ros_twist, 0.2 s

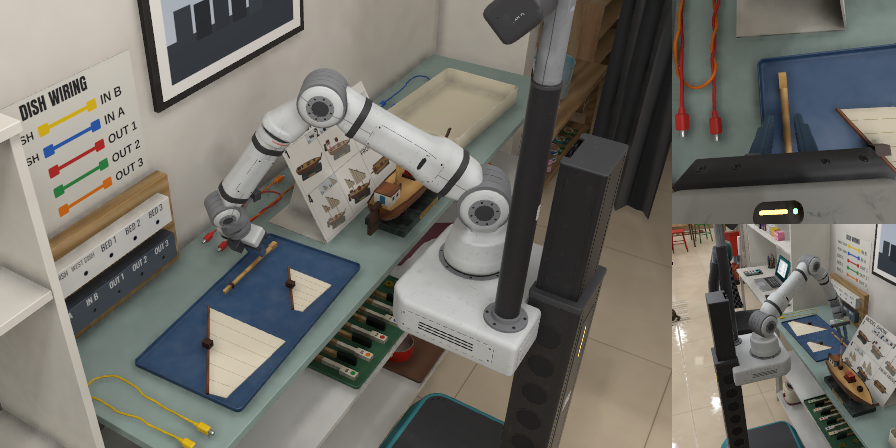R 585 141 45, 4 -50 -86, -100 -7 0, 26. Base. Camera -425 1306 1224, 45 -68 -58, -83 -55 0

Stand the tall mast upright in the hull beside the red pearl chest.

twist: {linear: {x: -0.007, y: -0.005, z: -0.022}, angular: {x: 0.00, y: 0.00, z: 0.00}}
gripper: {position: 0.026}
cmd_vel: {linear: {x: 0.000, y: 0.000}, angular: {z: 0.00}}
